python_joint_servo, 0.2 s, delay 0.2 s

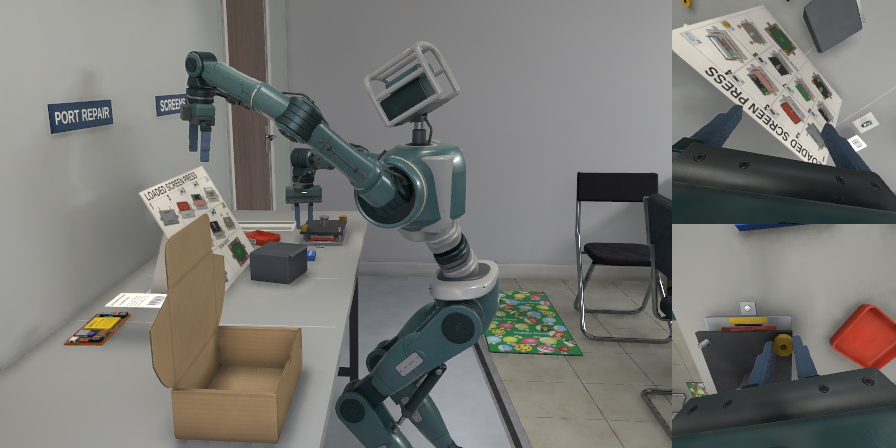R joints 91 22 -83 106 -87 97 -34, 398 -34 60, 0 0 -100, 88 47 0, 25. L joints 145 42 -127 62 -59 105 -120, 493 374 332, 12 -2 -99, -72 69 -10, 110. Torso joints 270. Base. Camera -370 1658 504, 35 -91 -23, -93 -36 -1
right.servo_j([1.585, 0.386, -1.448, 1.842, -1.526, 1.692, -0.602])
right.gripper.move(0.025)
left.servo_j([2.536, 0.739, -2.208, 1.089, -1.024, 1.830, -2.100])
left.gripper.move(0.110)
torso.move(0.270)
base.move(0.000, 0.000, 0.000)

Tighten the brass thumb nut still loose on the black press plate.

right.servo_j([1.586, 0.386, -1.449, 1.841, -1.528, 1.683, -0.367])
right.gripper.move(0.018)
left.servo_j([2.535, 0.739, -2.208, 1.088, -1.025, 1.830, -2.101])
